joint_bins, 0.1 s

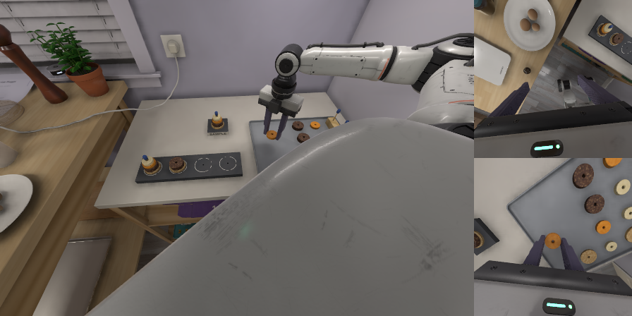R joints 79 86 -88 108 87 -82 100, 373 -455 70, 0 0 -100, -98 -22 0, 41. L joints 132 47 -110 99 119 -98 49, 428 241 317, 0 0 -100, 0 -100 0, 128. Torso joints 336. Base. Head -42 53. Camera 125 -50 516, 45 -40 -80, -67 -74 0

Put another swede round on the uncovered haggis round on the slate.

142 117 117 130 130 125 141 78 129 127 128 126 129 127 127 255 125 128 128 128 128 128
